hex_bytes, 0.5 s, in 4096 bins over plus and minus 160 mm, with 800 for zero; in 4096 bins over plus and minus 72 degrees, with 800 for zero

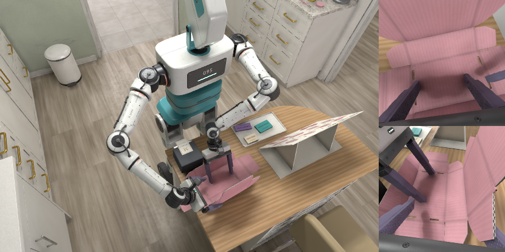R 113 1130 449, 60 71 37, 48 5 -88, 128. L 169 1164 546, 22 86 -46, -90 0 -43, 104. Base. Camera 1183, 1 81 59, 100 -1 0

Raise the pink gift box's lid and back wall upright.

87050674488180684401A8008008008008008002F7800800800
